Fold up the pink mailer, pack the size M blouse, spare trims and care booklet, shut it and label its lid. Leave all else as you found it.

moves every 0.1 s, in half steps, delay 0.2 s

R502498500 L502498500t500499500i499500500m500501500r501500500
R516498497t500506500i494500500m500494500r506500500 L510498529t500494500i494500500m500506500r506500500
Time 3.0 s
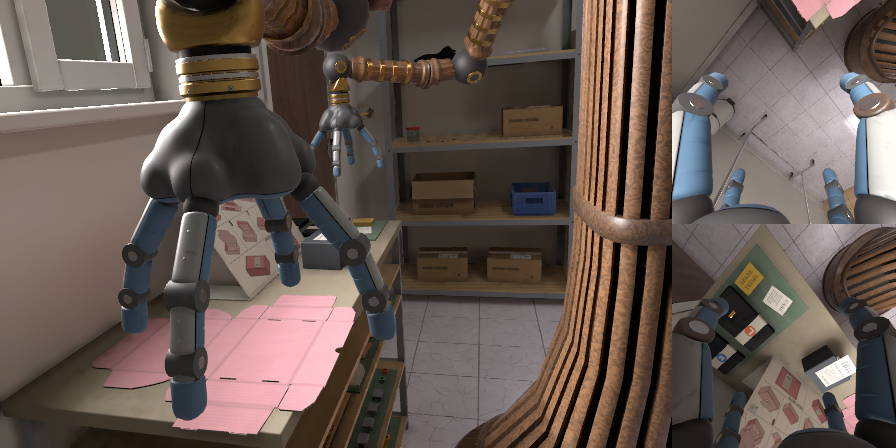C514 R504552635500600500478500402195t500390679i609500679m500609679r391500679e606488658 L478542349500600500522500598195t500610679i610500679m500390679r390500679e503469450

R537500493t500512500i489500500m500489500r511500500 L519498572t500488500i488500500m500512500r512500500
R553500490t500511500i489500500m500489500r511500500 L527498600t500489500i488500500m500512500r512500500
R557500490t500509500i489500500m500489500r511500500 L530496607t500491500i489500500m500511500r511500500e516526603
R555500490t500506500i489500500m500489500r511500500 L530496607t500494500i496500500m500504500r504500500e521520602
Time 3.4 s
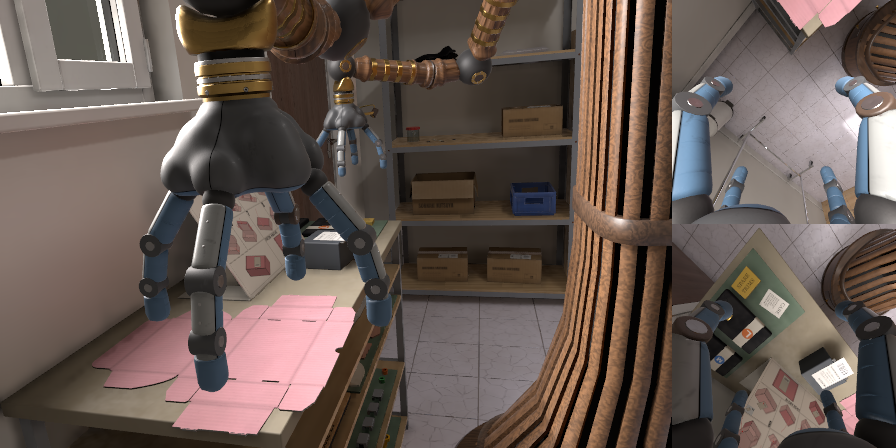C514 R510552633500600500478500402179t500401679i599500679m500599679r401500679e612489657 L481542361500600500522500598178t500599679i599500679m500401679r401500679e505474463

R553500488t500505500i489500500m500489500r511500500 L528498604t500495500i496500500m500504500r504500500e527518598
R539498489t500505500i489500500m500489500r511500500 L521500574t500502500i498500500m500502500r502500500e521512570
R519498493t500507500i489500500m500489500r511500500 L510502531t500497501i485500501m500515501r515500501
Rt500508500i489500500m500489500r511500500 Lt500501500i498500500m500502500r502500500
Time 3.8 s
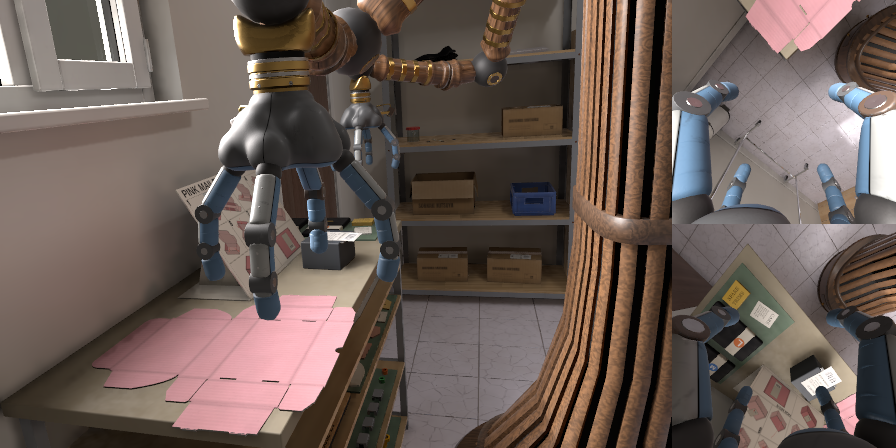C514 R521552631500600500478500402159t500408679i587500679m500587679r413500679e622491656 L487541382499600499522501598166t500593679i593500679m500407679r407500679e510478484

Rt500508500i489500500m500489500r511500500 Lt500497500i497500500m500503500r503500500
Rt500508500i489500500m500489500r511500500 Li505500499m500495499r495500499
Rt500509500i489500500m500489500r511500500 Lt500498499
Rt500509500i488500500m500488500r512500500
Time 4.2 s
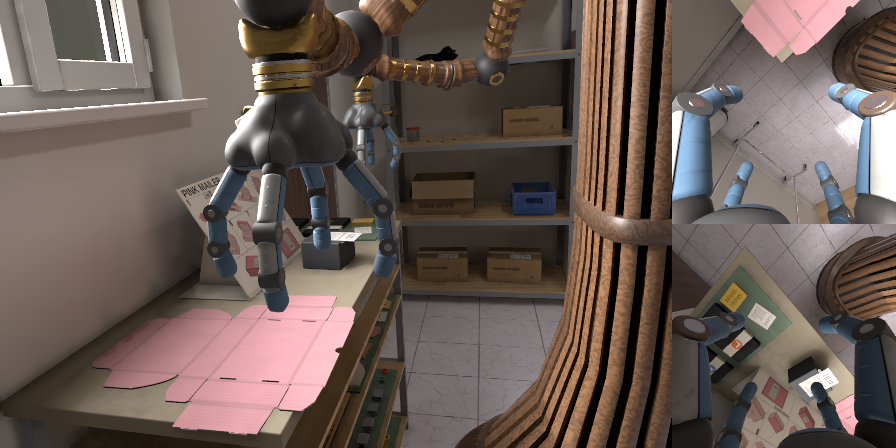C514 R521552630500600500478500402136t500418679i574500679m500574679r426500679e622491656 L487542383500600500522500598160t500592679i588500679m500412679r412500679e510478484

R506498500t500509500i488500500m500488500r512500500 L506496502
R506498500t500509500i488500500m500488500r512500500
Rt500511500i487500500m500487500r513500500
Rt500512500i487500500m500487500r513500500
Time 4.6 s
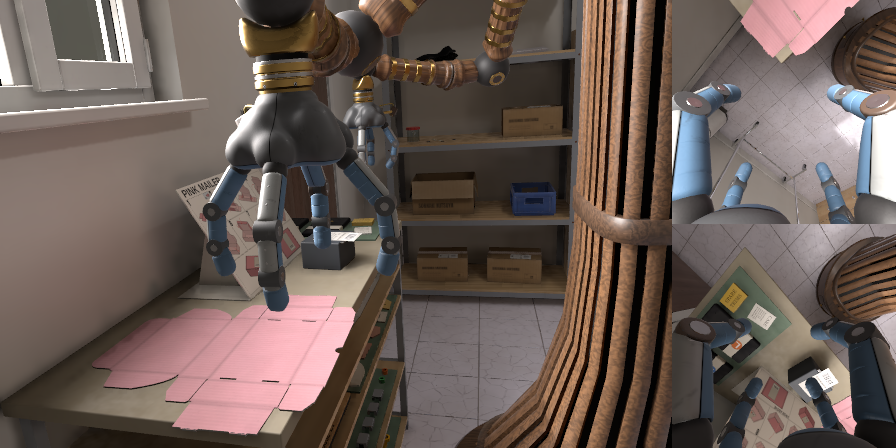C514 R522552631500600500478500402111t500429679i560500679m500560679r440500679e623491656 L487541383500600500522500598161t500591679i590500679m500410679r410500679e510478484

Rt500512500i487500500m500487500r513500500
Rt500513500i487500500m500487500r513500500 L502500498
Rt500513499i487500499m500487499r513500499
Rt500513499i494500499m500494499r506500499
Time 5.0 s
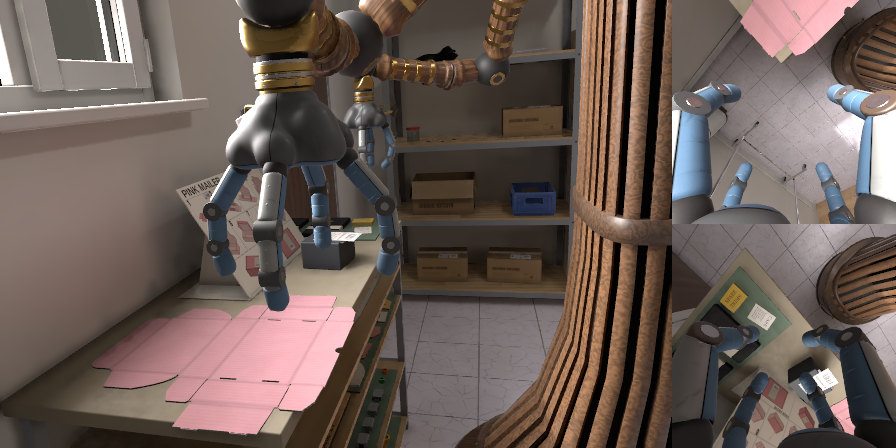C514 R522552631500600500478500402081t500444679i545500679m500545679r455500679e623491656 L487541383500600500522500598161t500591679i590500679m500410679r410500679e510478484

Rt500513500i495500500m500495500r505500500
Rt500512500
Rt500502499i492500498m500492498r508500498 B500505499
Rt500510495i481500492m500481492r519500492 B500514498
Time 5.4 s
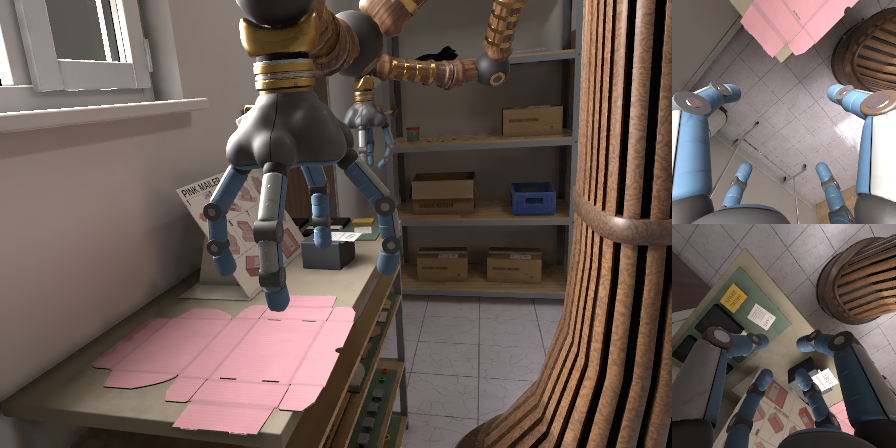C514 R522552631500600500478500402057t500461679i537500679m500537679r463500679e623491656 L487541383500600500522500598161t500591679i590500679m500410679r410500679e510478484

Rt500503499i495500498m500495498r505500498 B499524497
Rt500511497i490500496m500490496r510500496 B499532497
Rt500513496i487500494m500488494r513500494 B499540496
Rt500497503i510500504m500510504r490500504 B500547495
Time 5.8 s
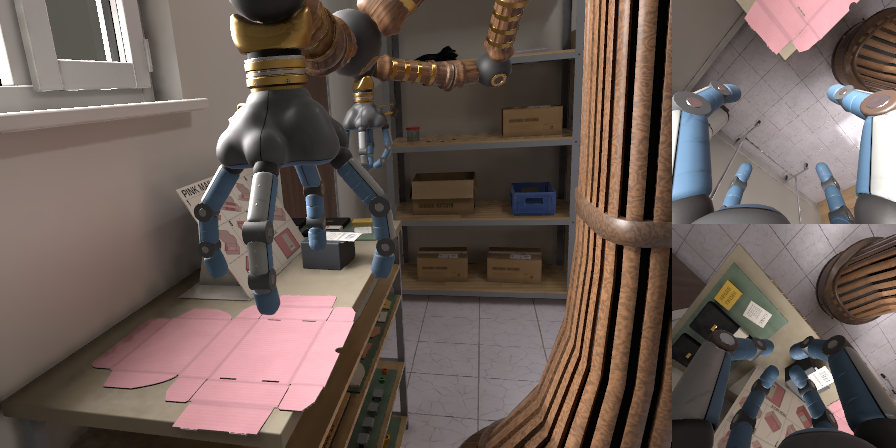C514 R521552623500600499478500403039t500468676i526500675m500526675r474500675e622491647 L485541376500600500523500597161t500591679i590500679m500410679r410500679e508478475

Rt500492504 B499553494
B499557493
R502498500t500496501 B499560493
B499562493
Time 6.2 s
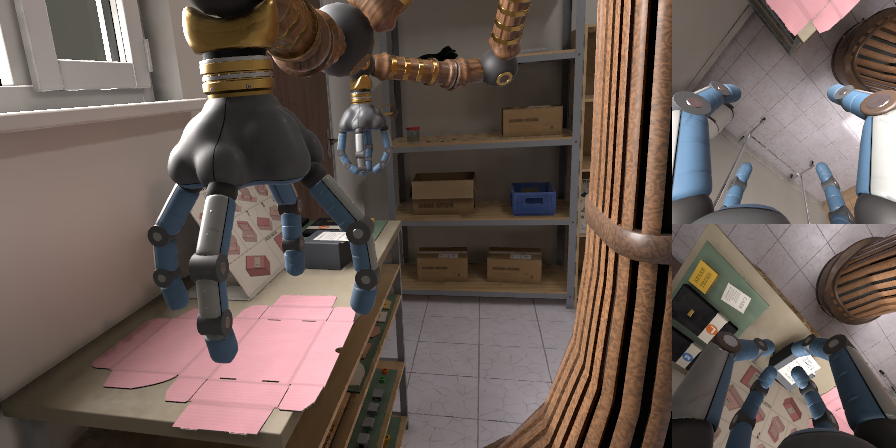C514 R518552602500600500476500403048t500466679i533500678m500533678r467500678e619491625 L477541355500600500524500597161t500591679i590500679m500410679r410500679e503478455

B499563493
B499563493
B499561494
B499557494
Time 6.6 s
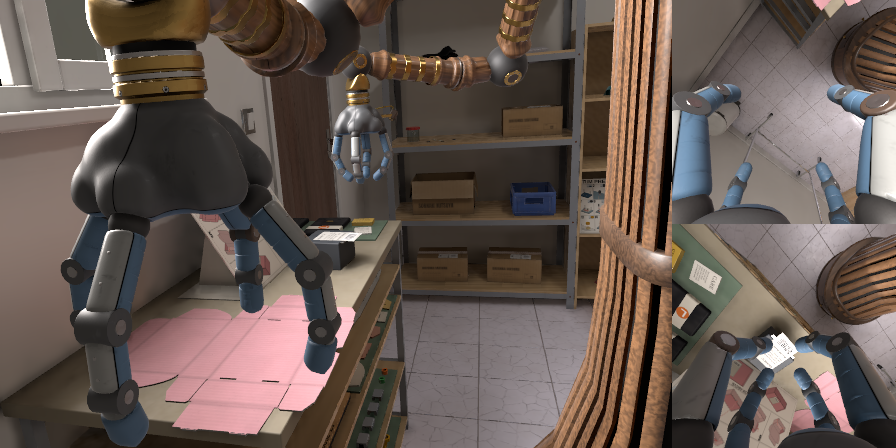C514 R514552578500600500474500404051t500464679i535500679m500535679r465500679e616491599 L468541332500600500526500596161t500591679i590500679m500410679r410500679e496478431

B500552494
B500547494
B499540495
B499532496
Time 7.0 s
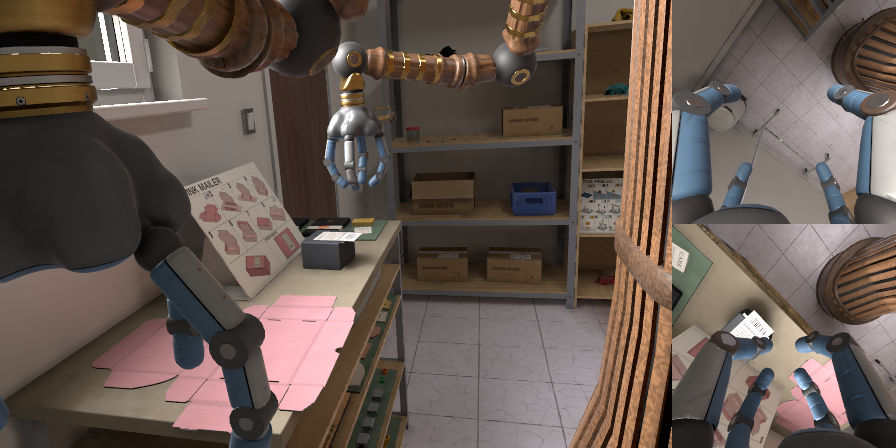C514 R510552556500600500472500404051t500464679i535500679m500535679r465500679e613491576 L460542311500600500528500596161t500591679i590500679m500410679r410500679e489478411

B499523498
B500515499
hold
hold
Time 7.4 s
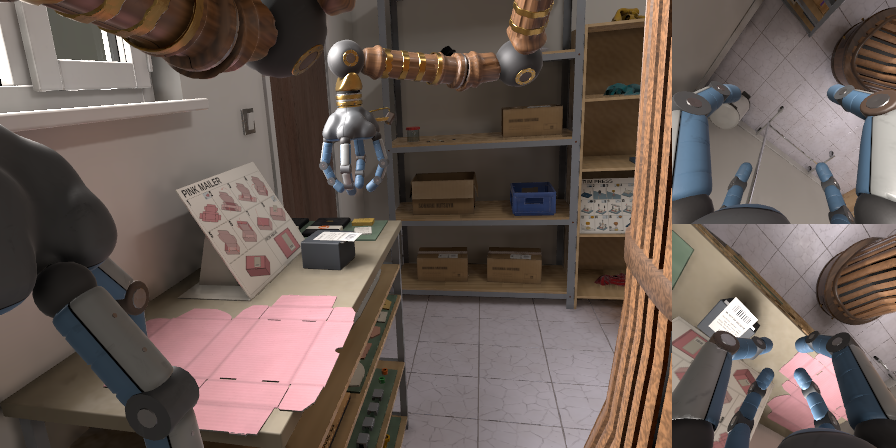C514 R508552546500600500471500404051t500464679i535500679m500535679r465500679e611491565 L456542302500600500529500596161t500591679i590500679m500410679r410500679e487478401

hold
hold
hold
hold
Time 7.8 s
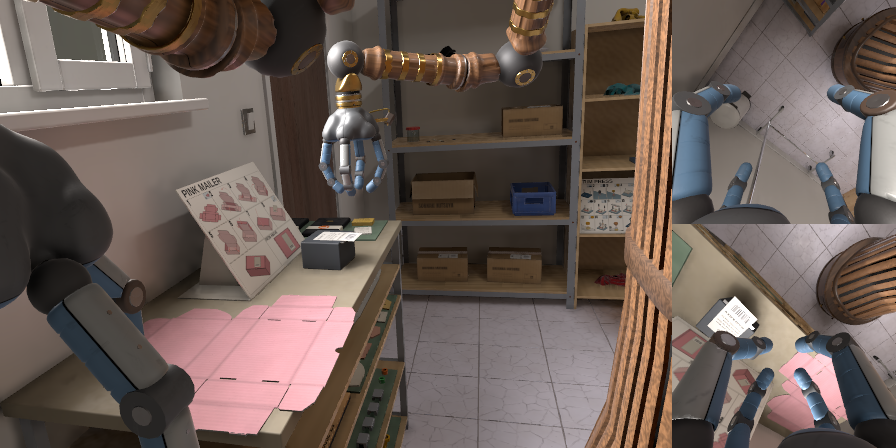C514 R508552548500600500471500404051t500464679i535500679m500535679r465500679e611491565 L456541303500600500529500596161t500591679i590500679m500410679r410500679e486478401

hold
hold
L500498498500502500500
L500496496498504502500
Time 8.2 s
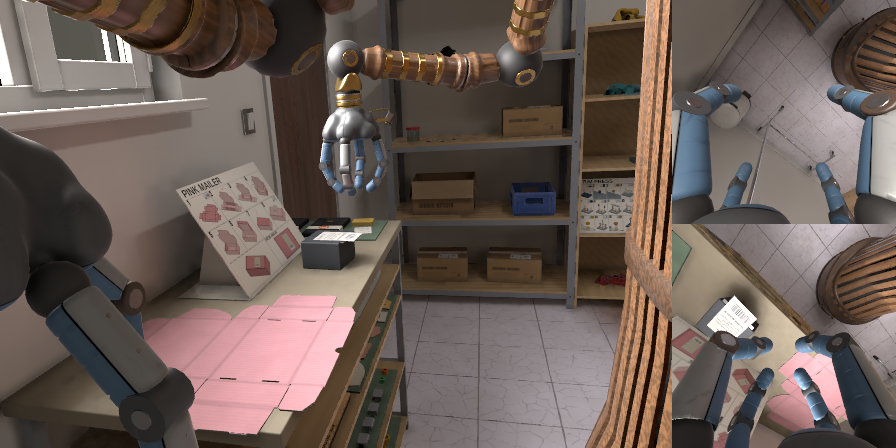C514 R508552547500600500471500404051t500464679i535500679m500535679r465500679e611491565 L456542302500600500529500596161t500591679i590500679m500410679r410500679e486478401

L501496492496506502500e510512499
L501496490496508502500e514518495
L499496488494510502500e516520495
L499496484494514504500e518522495
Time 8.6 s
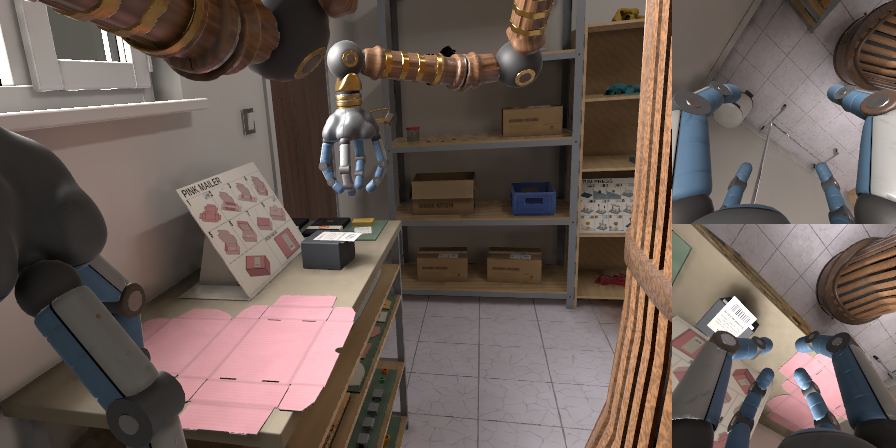C514 R508552547500600500471500404051t500464679i535500679m500535679r465500679e611491565 L455541301499600498533502594161t500591679i590500679m500410679r410500679e488481400

L495494484494516504500e521524491
L495492484492518503500e525526492
L493492485490520503500e529528492
L493492485490522503500e533532490
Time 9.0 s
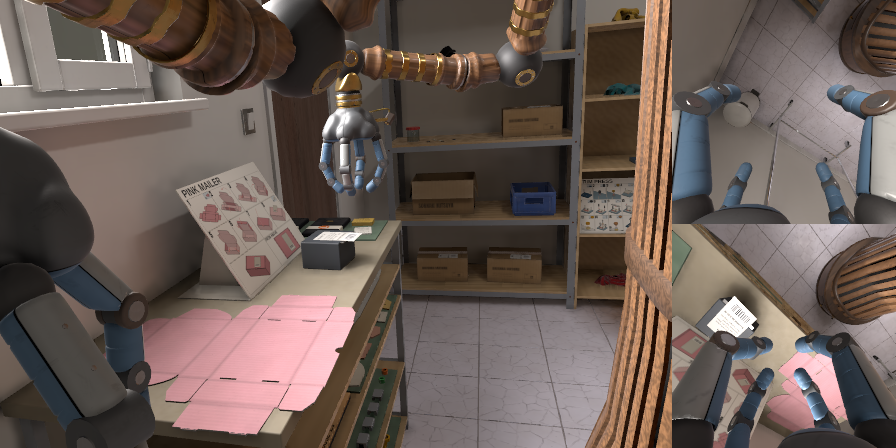C514 R508552547500600500471500404051t500464679i535500679m500535679r465500679e611491565 L454540297497600492544508589161t500591679i590500679m500410679r410500679e493486399

L491492487490524503500e535534487
L489490491490528503500e539536487
L486490493488530503500e541536485
L482488497488532503500e543536485
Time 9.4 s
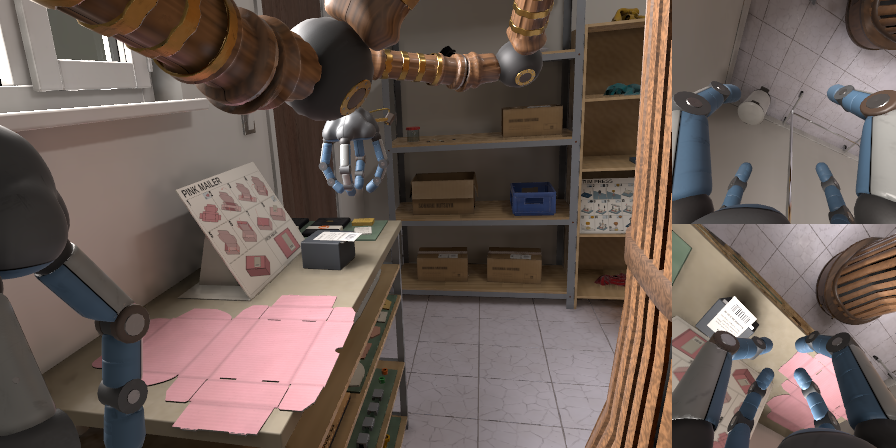C514 R508552547500600500471500404051t500464679i535500679m500535679r465500679e611491565 L451538295493599485560516579161t500591679i590500679m500410679r410500679e500493396

L478486502488534503500e547536483
L475486510486536503500e549536482
L471484518486538503500e554536480
L466482530486540501500e554534478
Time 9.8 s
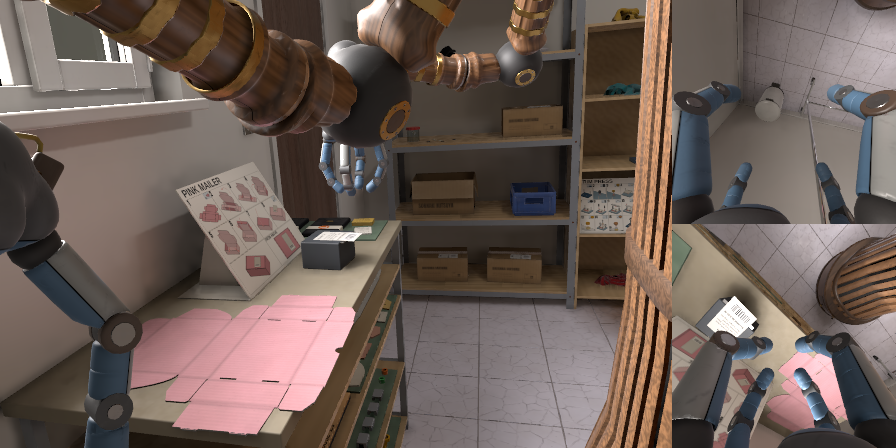C514 R508552547500600500471500404051t500464679i535500679m500535679r465500679e611491565 L446535295487597478577524559161t500591679i590500679m500410679r410500679e511501392

L463482541484540501500e556530478
L460484555484542501500e558530480
L459488569486542501500e556528480
L462494579488542501500e556524480
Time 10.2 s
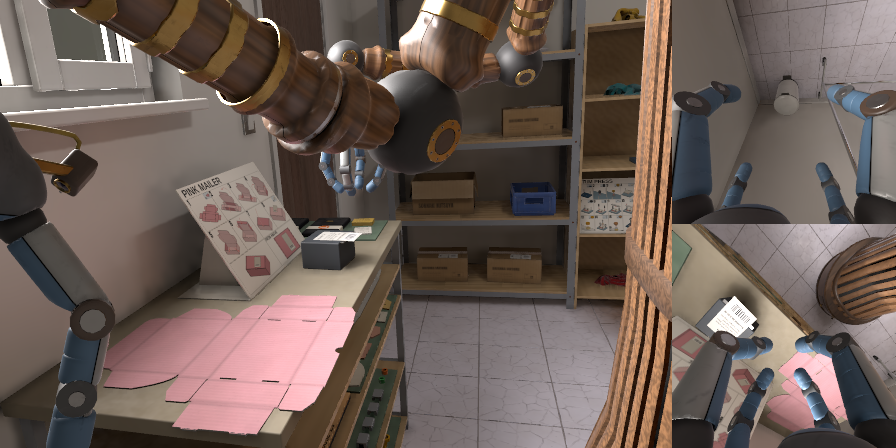C514 R508552547500600500471500404051t500464679i535500679m500535679r465500679e611491565 L437531304479594471591529529161t500591679i590500679m500410679r410500679e523509387

L469500590490542499500e555522482
L479508599490542499500e555520482
L486516607492542497500e557518482
L496524614496542496500e555516482
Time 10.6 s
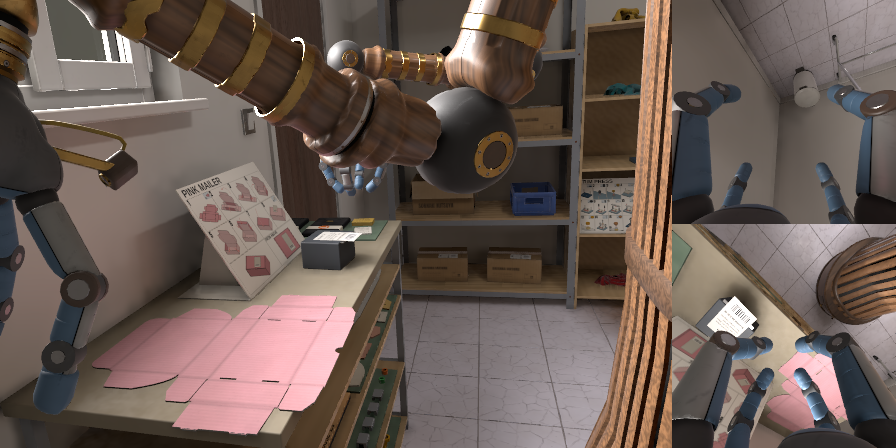C514 R508552547500600500471500404051t500464679i535500679m500535679r465500679e611491565 L430531324471591470596529496161t500591679i590500679m500410679r410500679e536514382

L507530619498542496500e555514484
L519536622498540494500e557512486
L529538622500540494500e555510486
L539542621503540492500
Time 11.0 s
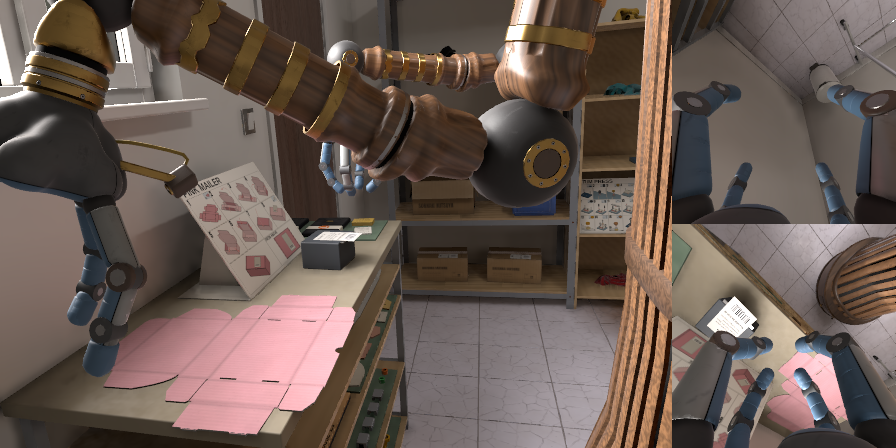C514 R508552547500600500471500404051t500464679i535500679m500535679r465500679e611491565 L431538351466591476591525465161t500591679i590500679m500410679r410500679e549517378

L547542620503538490500
L556542614505536490500
L562542609507534490500
L567540601507530490500e547502491
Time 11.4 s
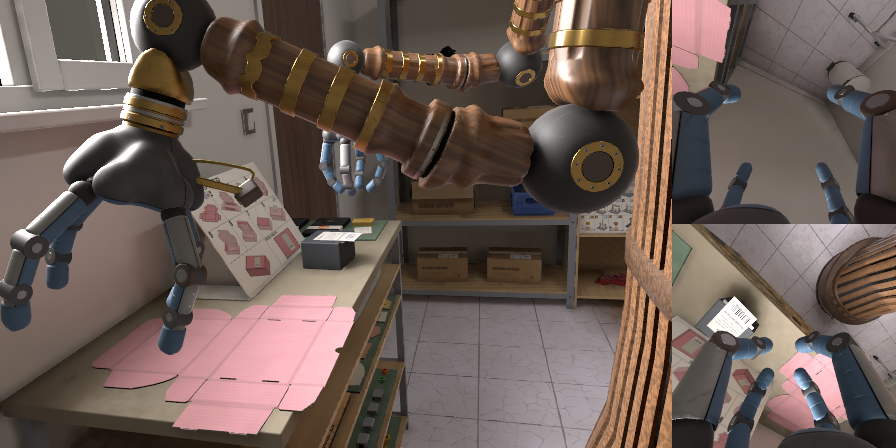C514 R508552547500600500471500404051t500464679i535500679m500535679r465500679e611491565 L442547378467593487578519441161t500591679i590500679m500410679r410500679e562519375

L569534595507528490500e542500497
L568530587507526490500e538500497
L566528579507526490500e534498495
L565526567509522491500e531498494
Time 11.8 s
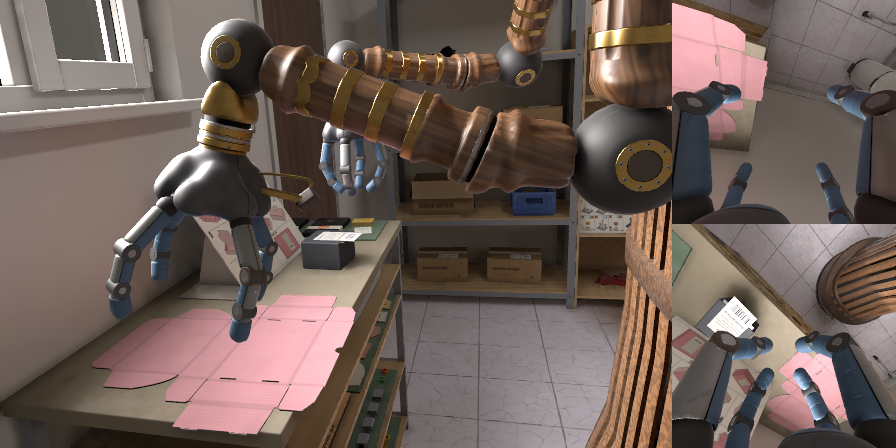C514 R508552547500600500471500404051t500464679i535500679m500535679r465500679e611491565 L457555400472596497565517426161t500591679i590500679m500410679r410500679e572519373

L560520559509518493500e527498494
L554516550507516492500e522498496
L547512542505514492500e518498497
L538510531504510494500e514498499
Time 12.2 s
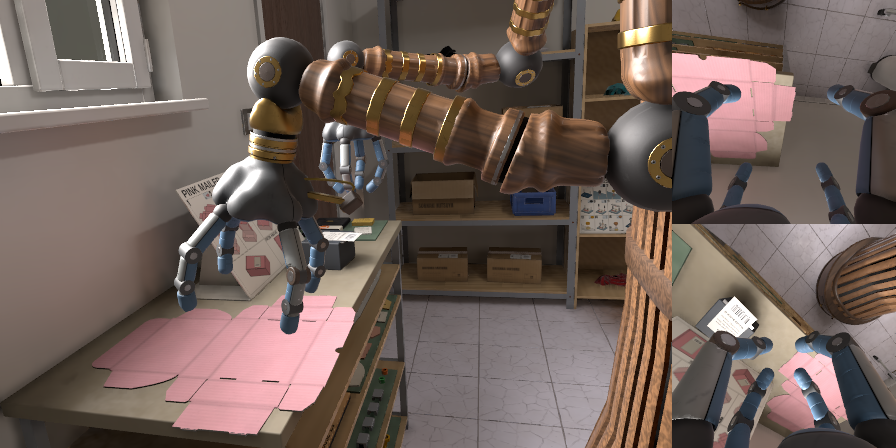C514 R508552547500600500471500404051t500464679i535500679m500535679r465500679e610491565 L471560414477597505554517418161t500591679i590500679m500410679r410500679e579518371

L528508522504508496500
L521504514
L512502505502502498500
hold
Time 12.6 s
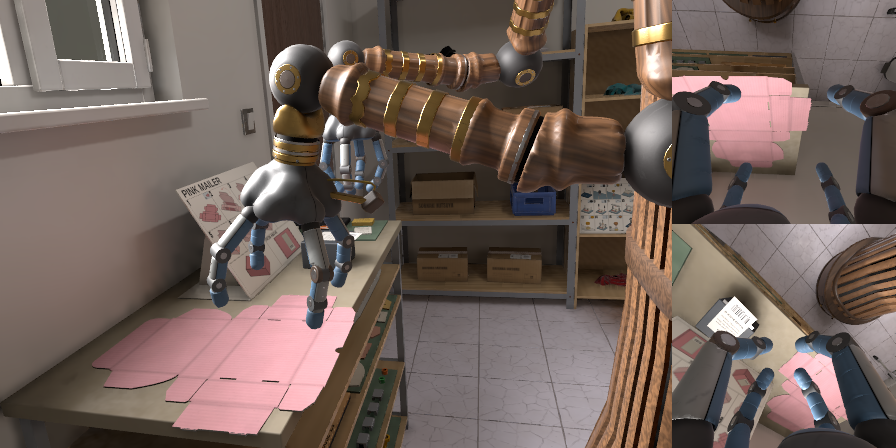C514 R508552547500600500471500404051t500464679i535500679m500535679r465500679e610491565 L478562420481598508549517415161t500591679i590500679m500410679r410500679e583518370

hold
hold
hold
hold
L500498496
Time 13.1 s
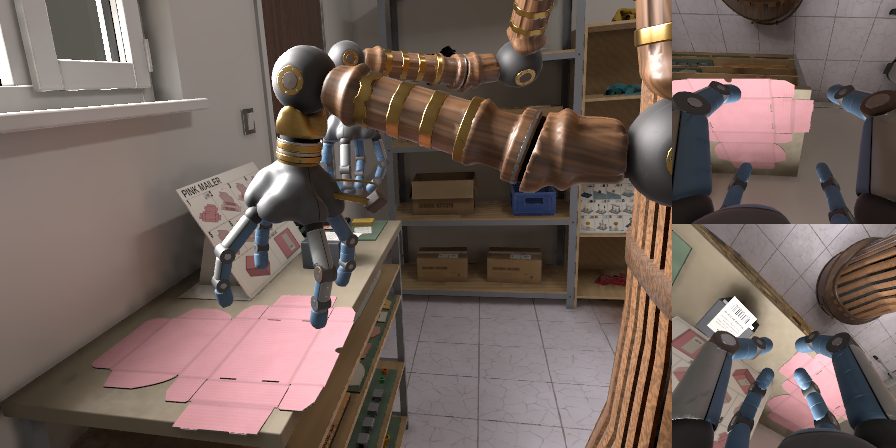C514 R508552547500600500471500404051t500464679i535500679m500535679r465500679e610491565 L478562420481598509549517415161t500591679i590500679m500410679r410500679e583518370

hold
L500500496
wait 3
R498496496
R492494493500500502500
R487490491500500504500
R483486489498502506500e489510489
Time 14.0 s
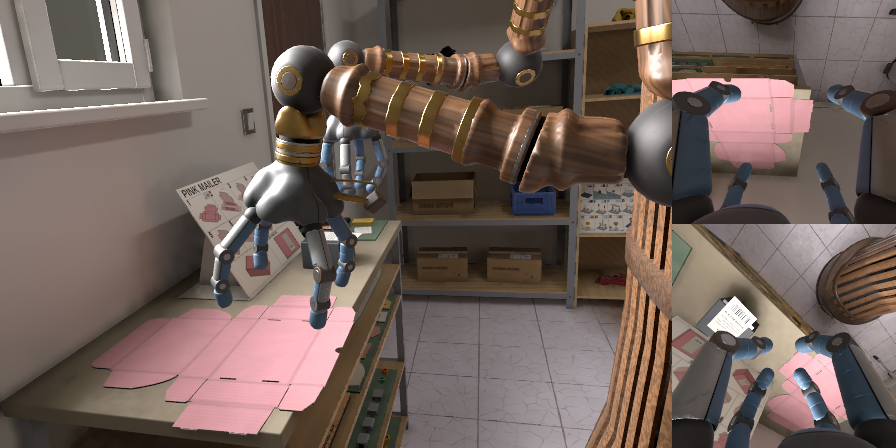C514 R508552547500600500471500404051t500464679i535500679m500535679r465500679e610491565 L478562420481598509549517415161t500591679i590500679m500410679r410500679e583518370

R477482484498502506500e485514485
R471480480497500508500e481516485
R468476478497500510500e479516482
R464472477497502510500e478516478
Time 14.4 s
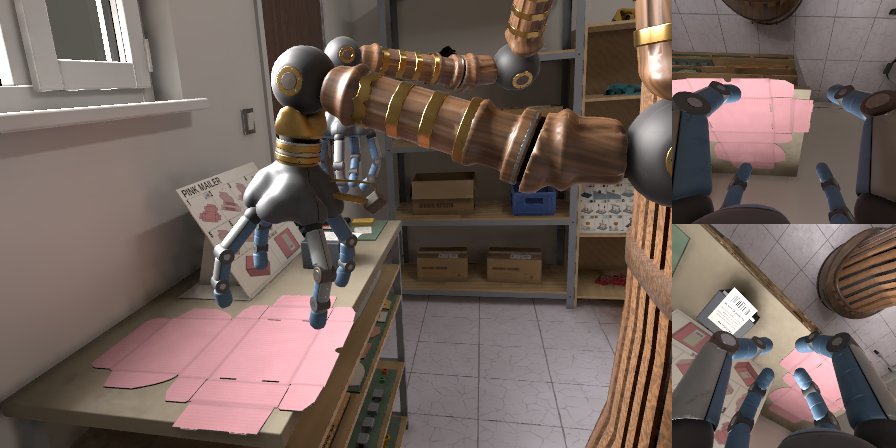C514 R503549545496600498470497405051t500464679i535500679m500535679r465500679e607493562 L478562420481598509549517415161t500591679i590500679m500410679r410500679e583518370

R460468475497504512500e474518474
R458468473495504512500e474520472
R458466471493504512500e472522468
R458462471493504514500e472524466
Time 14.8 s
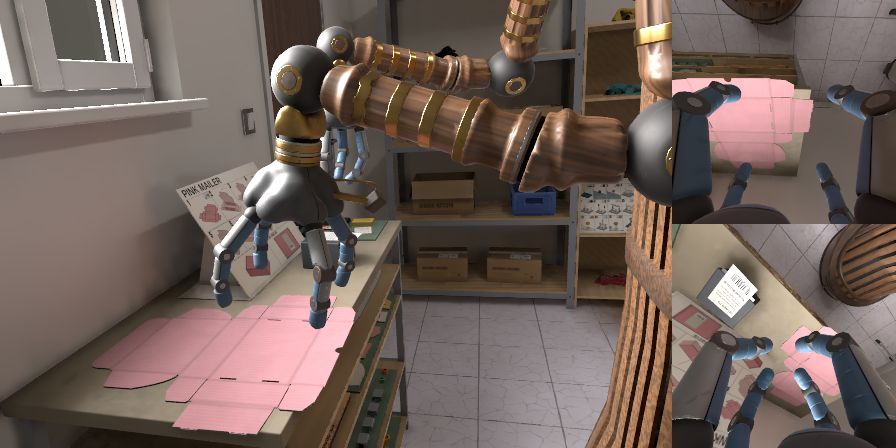C514 R494543540488599496469492405051t500464679i535500679m500535679r465500679e602497557 L478562420481598509549517415161t500591679i590500679m500410679r410500679e583518370

R458462469493506516500e473526462
R460460467493506514500e473526456
R462460467491506513500e473526452
R466462469491508513500e476526448
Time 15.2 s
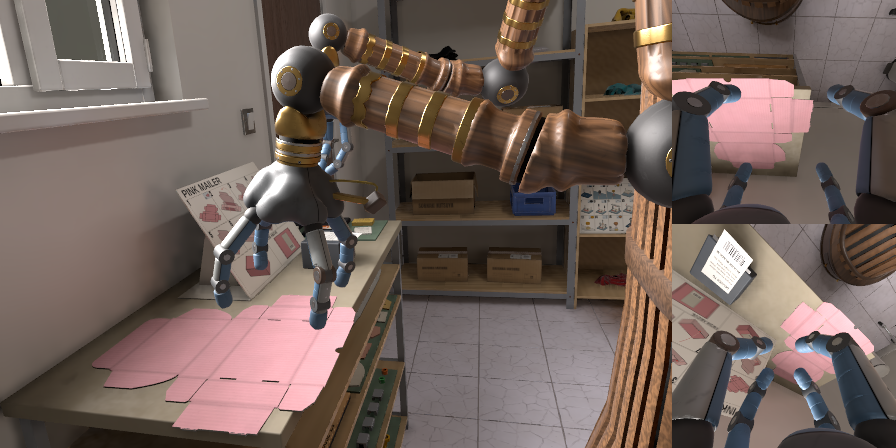C514 R484535534479597490467484407051t500464679i535500679m500535679r465500679e595502549 L478563420481598509549517415161t500591679i590500679m500410679r410500679e583518370

R470466470491510513500e478526444
R472468470489510513500e478526440
R476470468487512511500e481526436
R480476468489514511500e483524435
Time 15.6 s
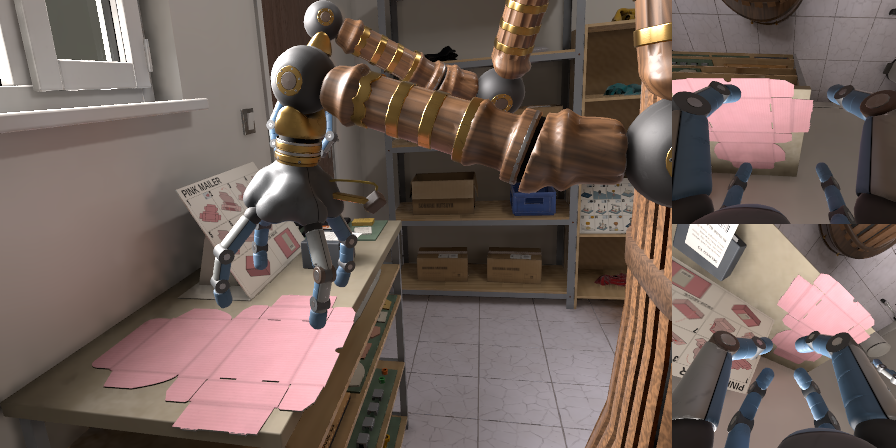C514 R476527527469594485463474411052t500464679i535500679m500535679r465500679e590508537 L478562420481598509549517415161t500591679i590500679m500410679r410500679e583518370

R484482471489514509500e485522435
R488490471489512507500e487520437
R492496471492512503500e490516439
R496502472492514501500e494514443
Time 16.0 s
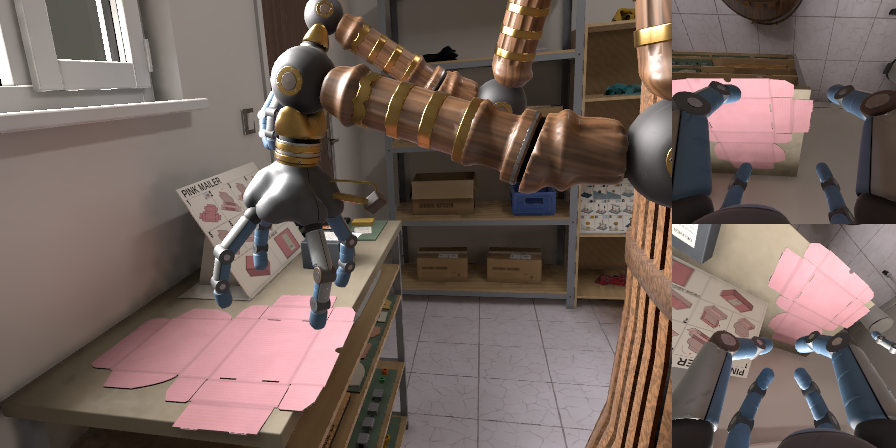C514 R471522521461590480457463418052t500464679i535500679m500535679r465500679e587513523 L478563420481598509549517415161t500591679i590500679m500410679r410500679e583518370

R500508474492514501500e500512446
R504512474494512502500e504512450
R506516474494512500500e506510452
R510520477494514496500e507508454
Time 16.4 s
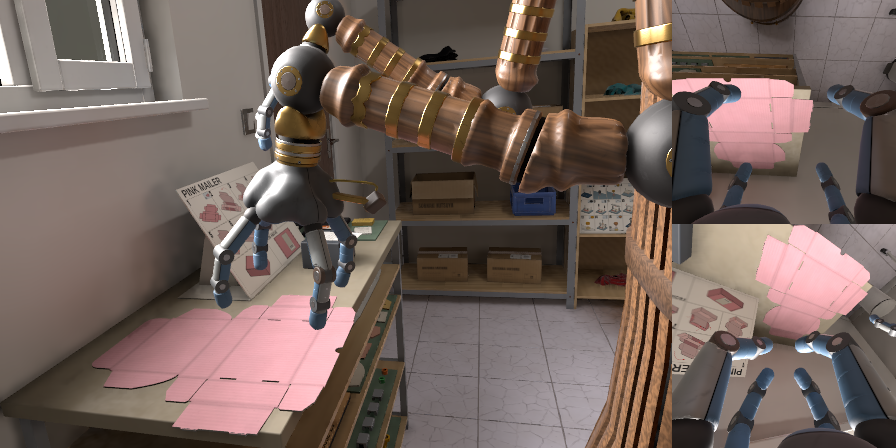C514 R470524515458588478450457425052t500464679i535500679m500535679r465500679e587516511 L478563420481598509549517415161t500591679i590500679m500410679r410500679e583518370

R514524477496512496500e511506457
R518528477496512496500e515506459
R521530482496512494500e517506463
R523532482499512492500e518504467
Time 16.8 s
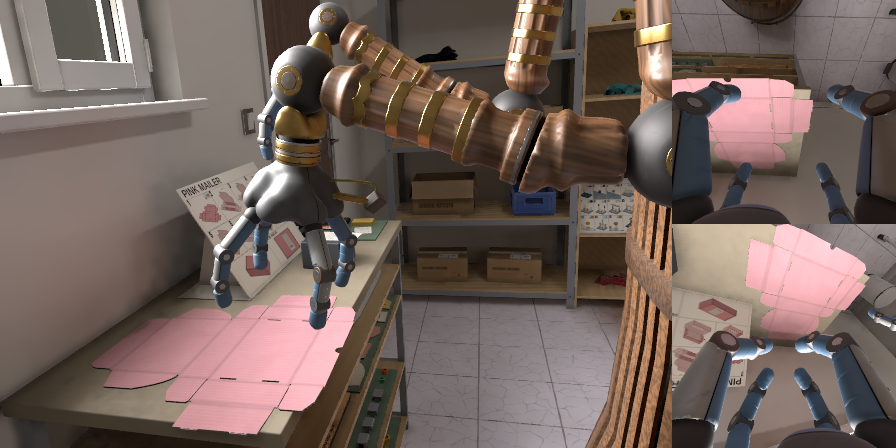C514 R472529510458588478442456432052t500464679i535500679m500535679r465500679e589518501 L478563420481598509549517415161t500591679i590500679m500410679r410500679e583518370

R525534482499510492500
R525534486501510492500
R527534488501510492500
R529534488501510492500
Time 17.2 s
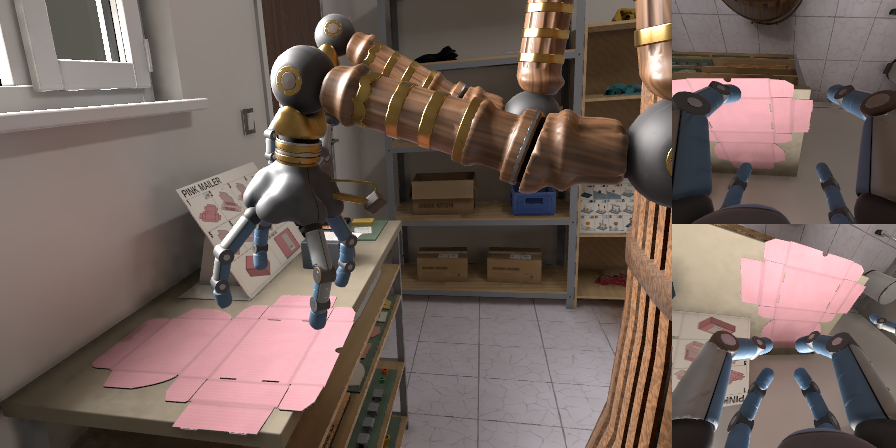C514 R477536507462590480434458438052t500464679i535500679m500535679r465500679e594518493 L478562420481598509549517415161t500591679i590500679m500410679r410500679e583518370

R527532490503508492500e523502488
R527532492505508492500e522502496
R529534490505508490500e524502496
R533538494507510490500e527500492
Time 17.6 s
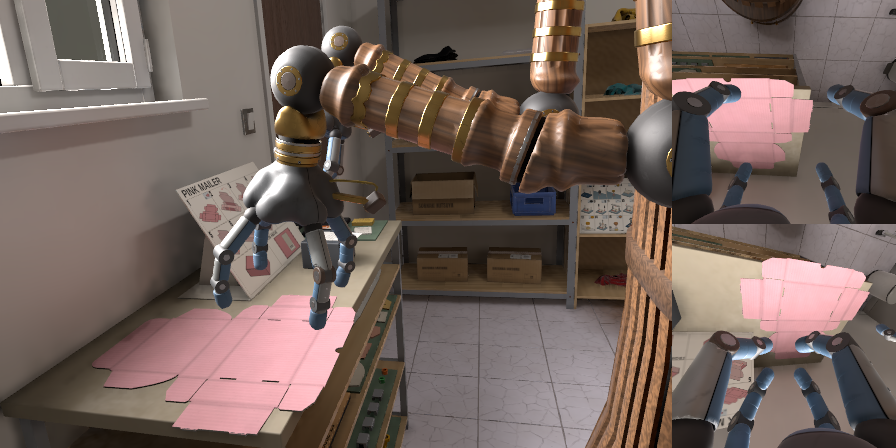C514 R481543505465592483428462442052t500464679i535500679m500535679r465500679e599519489 L478563420481598509549517415161t500591679i590500679m500410679r410500679e582518370

R530530496507508492500e525500492
R526526498504506494500e520500495
R526526500504504494500e518500497
R524522502506504494500e516500499
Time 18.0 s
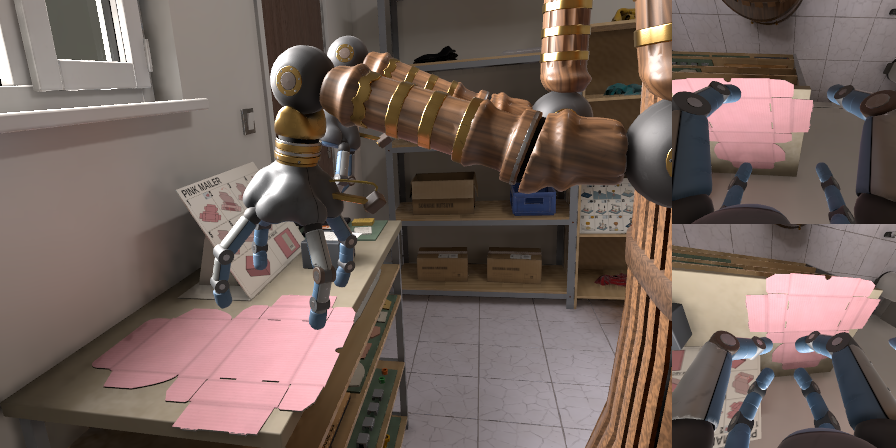C514 R488550504470595488422469445052t500464679i535500679m500535679r465500679e605519487 L478562420481598509549517415161t500591679i590500679m500410679r410500679e582518370

R524520504506506494500e516500501
R524520502506504494500e516498501
R522518504506504494500e514498501
R522516506504504496500e512500503
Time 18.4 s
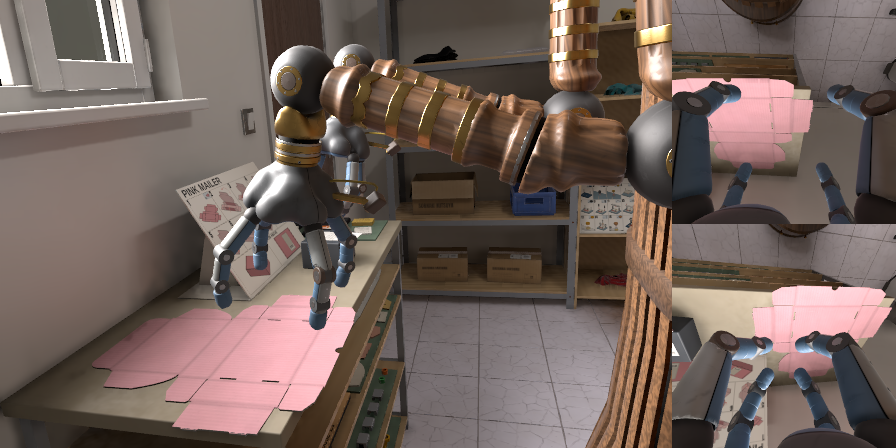C514 R493556504474596493419474447052t500464679i535500679m500535679r465500679e609519487 L478563420481598509549517415161t500591679i590500679m500410679r410500679e582518371

R520514505504504496500e512500503
R518512505504502496500e510498503
R516510505504502496500e508498503
R514510505504502496500e508500503
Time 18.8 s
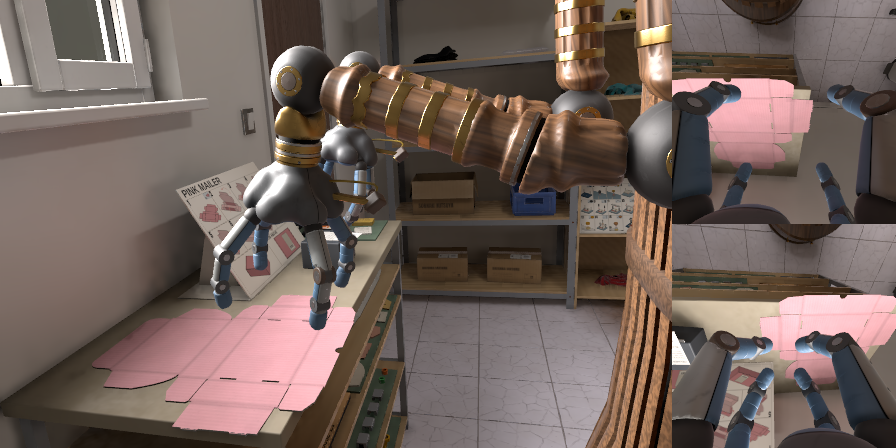C514 R497559506477597497417479448052t500464679i535500679m500535679r465500679e612518487 L478562420481598509549517415161t500591679i590500679m500410679r410500679e582518370

R512508505504502498500e508500503
R510506503e506500502
R510504503502502498500e504500502
hold
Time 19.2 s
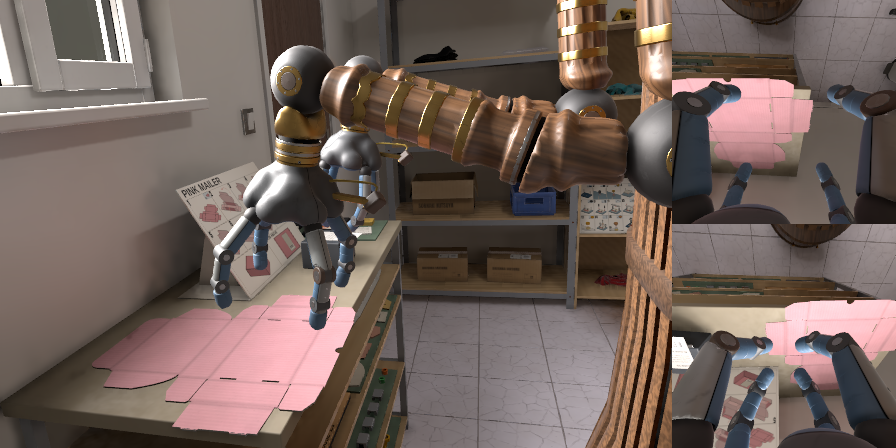C514 R500562507479598500416482449052t500464679i535500679m500535679r465500679e614518488 L478563420481598509549517415161t500591679i590500679m500410679r410500679e582518370

R504500500
hold
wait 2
R502506500e500508502 L502506500e498508502
R502522500e500524502 L502522500e498524502
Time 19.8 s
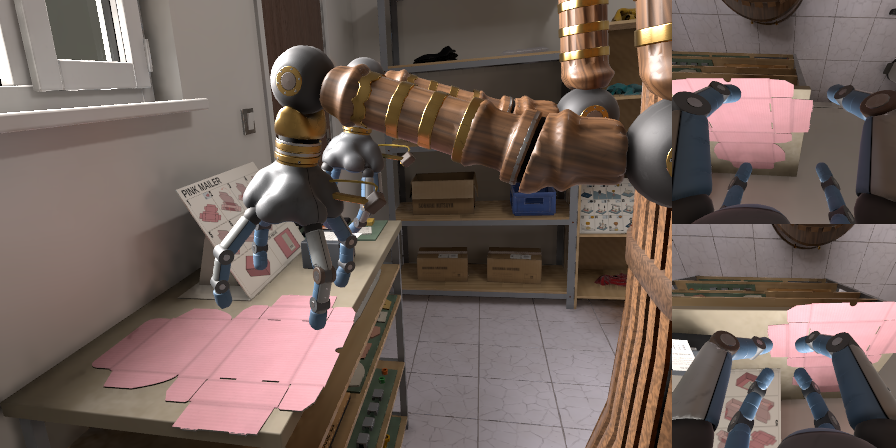C514 R500562508480598501415483449052t500464679i535500679m500535679r465500679e614518488 L478563420481598509549517415161t500591679i590500679m500410679r410500679e582518371

R502538498e500538500 L502538500e498538502
R502548498e500542498 L502548500e500542500
R502548500e502542500 L502548498e500542500
R502544500e500542500 L502542498e500542500
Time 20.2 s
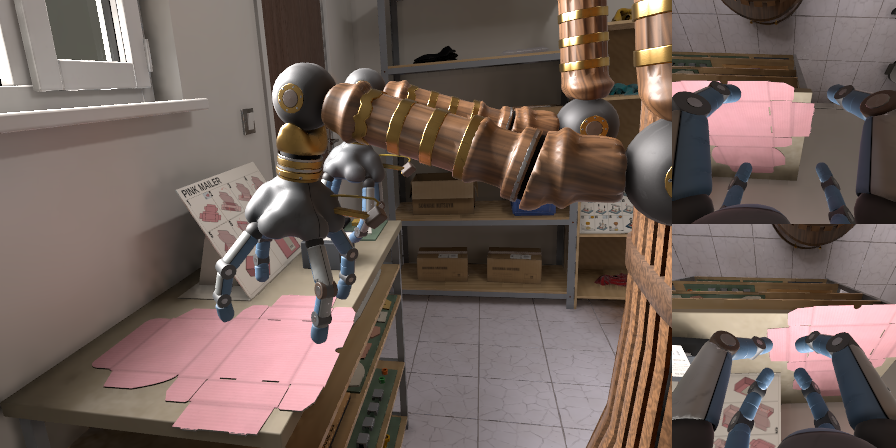C514 R501570507480598501415483449052t500464679i535500679m500535679r465500679e615525488 L478570420481598509549517415161t500591679i590500679m500410679r410500679e583525371

R502540498e498542500 L502540500e498542500
R502540500e498542500 L502540500e498542500
R502534500e498542502 L502534500e498542502
R502520500e496534502 L502518498e496534502
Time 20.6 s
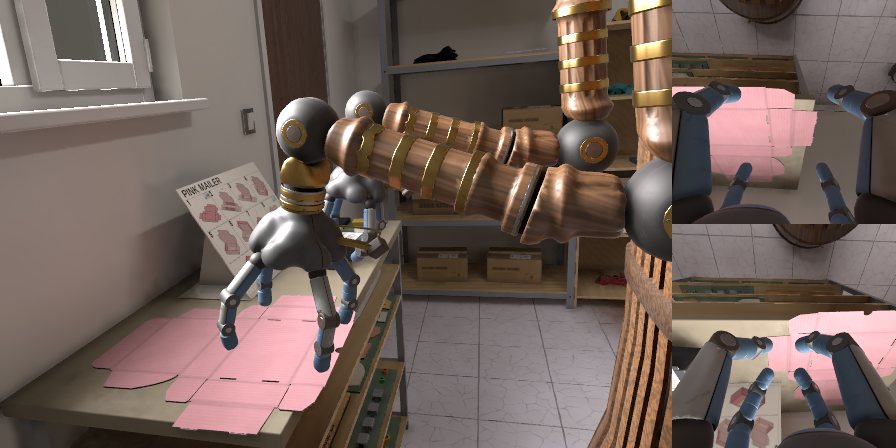C514 R501580508479598501415483449052t500464679i535500679m500535679r465500679e615534488 L478580420481598509549517415161t500591679i590500679m500410679r410500679e583534370

hold
hold
R502498498
hold
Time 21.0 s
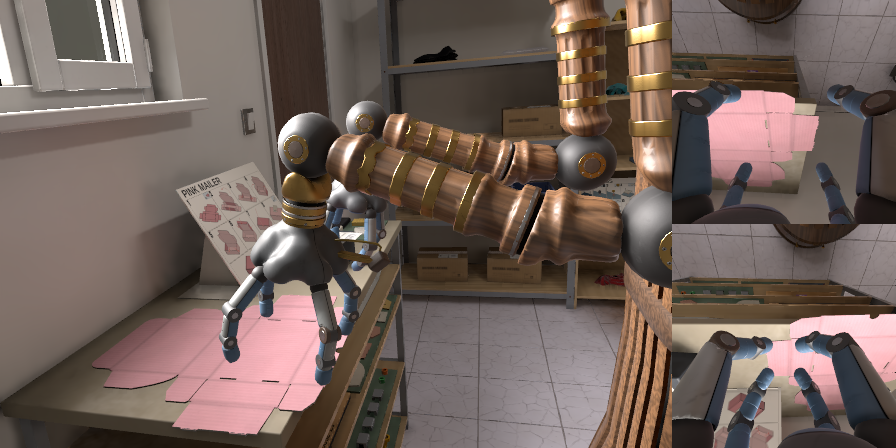C514 R501583508479598501415483449052t500464679i535500679m500535679r465500679e615538488 L478582420481598509549517415161t500591679i590500679m500410679r410500679e582538371

hold
R461510509492498493500 L463510515507500488500
R421520516483498487500 L426522531512502475500
R400526523479498482500 L405526535514502469500
R400526523479498480500 L407526535516500471500
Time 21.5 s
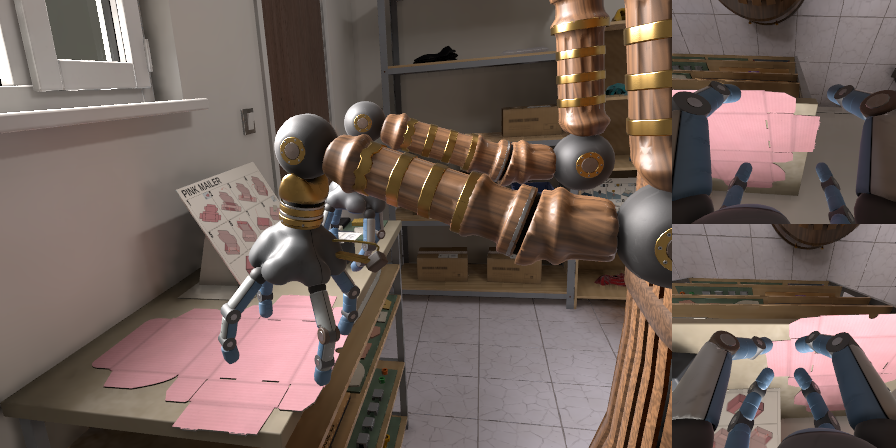C514 R496584508482598497415483449052t500464679i536500679m500535679r465500679e602539491 L473584422487598512550517415161t500591679i590500679m500410679r410500679e570539375

R406522521479498482500 L420526530514500475500
R412520518479498484500 L434526525511500481500
R421524516481498487500 L449534518509500489500
R429528517485500489500 L463538511506500494500
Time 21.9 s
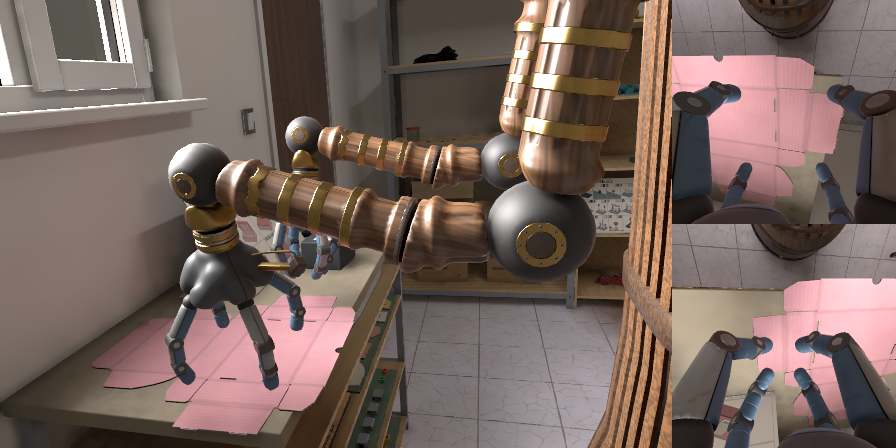C514 R474590513497598481414488451052t500464679i536500679m500535679r465500679e573534500 L454591430509597521553514416161t500591679i590500679m500410679r410500679e544536383

R443536514490500493500 L482526505502500498500
R459540509 L496510502
R482534505500500502500 L504506500
R498522502 L504512498
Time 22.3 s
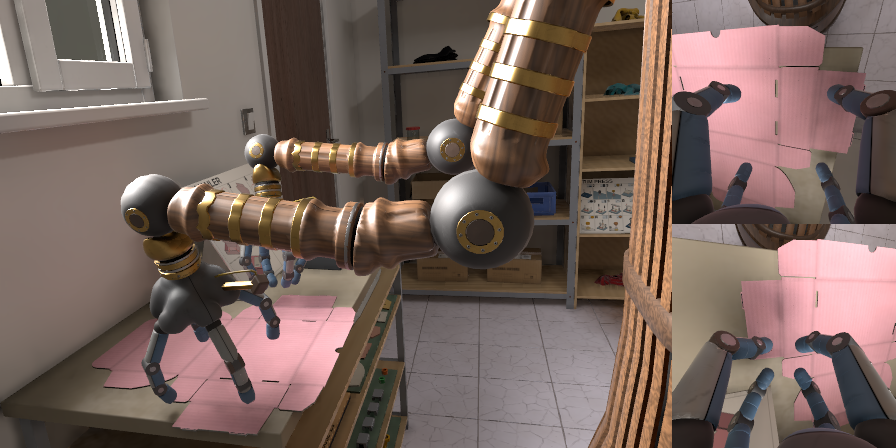C514 R459598516506595471414490451052t500464679i536500679m500535679r465500679e554527505 L447597433514596525553514417161t500591679i590500679m500410679r410500679e538534385

R502516500 L502516498
R502516498 L502516498
R502510498 L502510500
hold
